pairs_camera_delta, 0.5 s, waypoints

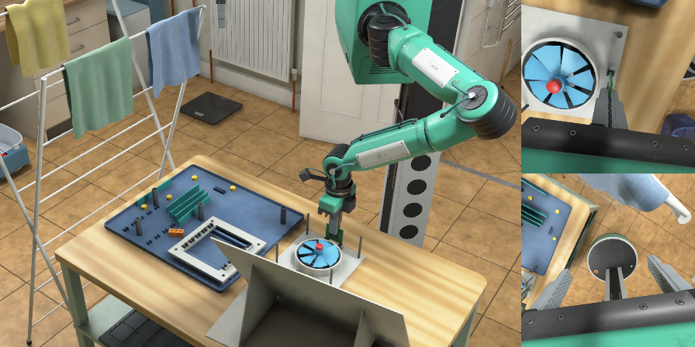R -114 -460 1900, 0 82 58, -6 -58 81, 110. L 193 142 1698, 0 82 58, 58 -47 67, 2. Base. Camera 2018, 1 -82 -58

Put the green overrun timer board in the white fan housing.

R: position x=+0 y=+0 z=+0 rotation rx=-0.1 ry=+0.0 rz=+0.0 | L: position x=+0 y=+9 z=+7 grip=-2 | base forward=+0 left=+0 turn_left=+0.0
